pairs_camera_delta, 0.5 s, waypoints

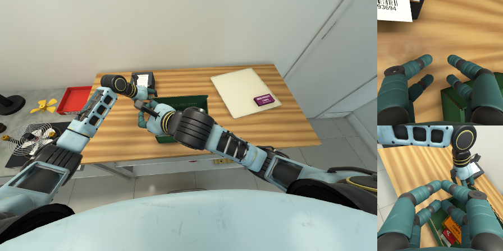R -132 -31 439, -65 -18 74, 43 -89 16, 0, tips 19 -4 131, 19 8 131, -19 7 131, -19 -5 131. L -184 -132 705, 40 9 91, 91 -17 -38, 22, tips 19 19 131, 19 -19 131, -19 -19 131, -19 19 131. Base. Head -5 60. Camera 617, 0 -49 -87

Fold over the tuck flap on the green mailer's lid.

R: position x=+13 y=-20 z=-35 rotation rx=+2.0 ry=-4.4 rz=-17.7 thumb thumb_x=+0 thumb_y=+3 thumb_z=-1 index index_x=+0 index_y=-5 index_z=-2 middle middle_x=+0 middle_y=-5 middle_z=-2 ring ring_x=+0 ring_y=+4 ring_z=-3 | L: position x=+81 y=+0 z=-17 rotation rx=-16.9 ry=+12.6 rz=+2.1 grip=+1 thumb thumb_x=+0 thumb_y=-1 thumb_z=+0 index index_x=+0 index_y=+0 index_z=+0 middle middle_x=+0 middle_y=+0 middle_z=-1 ring ring_x=+0 ring_y=-1 ring_z=+0 | base forward=+0 left=+0 turn_left=+0.0
